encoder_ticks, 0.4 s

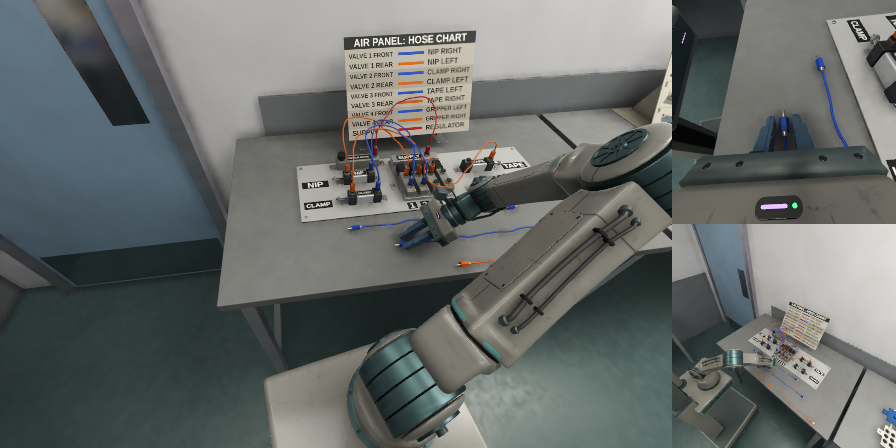R joints 79 49 39 111 12 60 46, 394 -192 21, 10 75 -65, 99 -15 -1, 23. Torso joints 500. Base. Camera -3 127 657, 61 -19 -77, -30 -96 0
2945,2607,2486,3310,2186,2726,2576,23,500,0,0,2048

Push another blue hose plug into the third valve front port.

2949,2624,2489,3306,2174,2718,2579,0,499,0,0,2048
